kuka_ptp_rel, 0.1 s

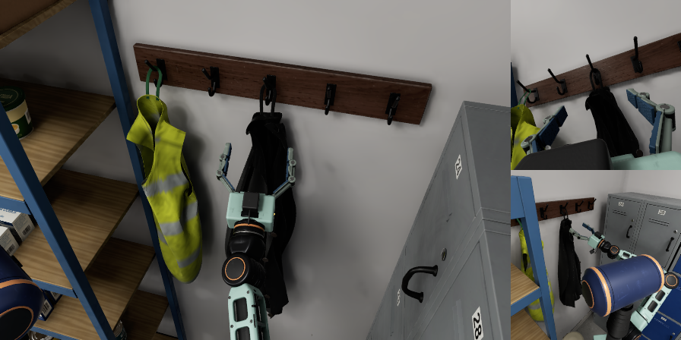R joints -117 -59 -56 115 13 -15 -63, 501 261 1624, 56 76 33, 81 -59 0, 127. Torso joints 454. Camera 136 -359 2231, 36 64 -68, 87 -49 0

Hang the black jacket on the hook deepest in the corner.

PTP_REL {A1 -1.32, A2 0.31, A3 -0.82, A4 -0.87, A5 -0.37, A6 -0.23, A7 0.00}
